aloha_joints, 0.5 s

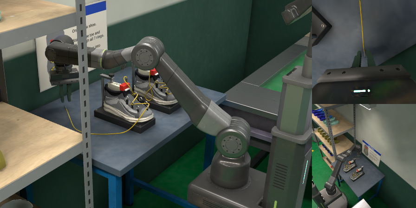R joints -21 56 32 0 92 -125, 730 181 56, 0 0 -100, 56 83 0, 16. Torso joints 302. Base. Camera -530 1361 859, 51 -74 -44, -82 -58 3
[-0.359, 0.972, 0.557, -0.003, 1.614, -2.186, 0.15, 0.302, 0.000, 0.000, 0.000]

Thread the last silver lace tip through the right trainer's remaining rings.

[-0.352, 0.995, 0.587, -0.004, 1.560, -2.123, 0.15, 0.302, 0.000, 0.000, 0.000]
